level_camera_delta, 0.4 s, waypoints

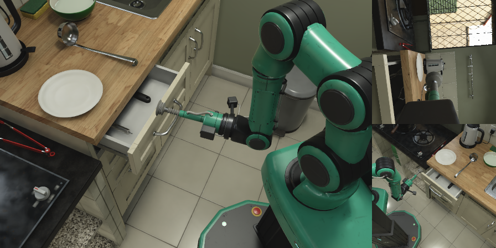R -60 686 541, -96 0 30, 0 -100 0, 40. Camera 1715, 2 81 58, 100 -2 0

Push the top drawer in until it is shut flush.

R500599500500500500500
